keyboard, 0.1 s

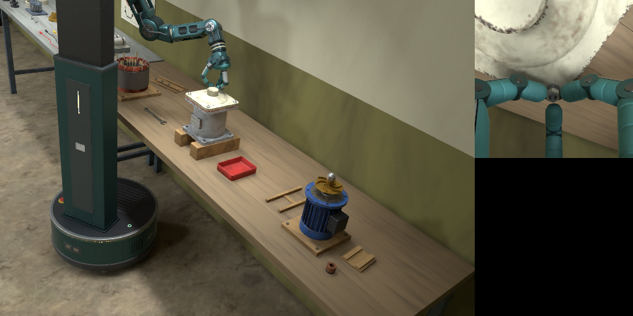R 12 756 1837, -1 100 0, -60 0 80, 17, tips 0 -17 136, 15 8 136, -15 9 136. Base. Camera 986, 7 51 86, 99 -13 0

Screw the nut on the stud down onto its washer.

> r1 q10
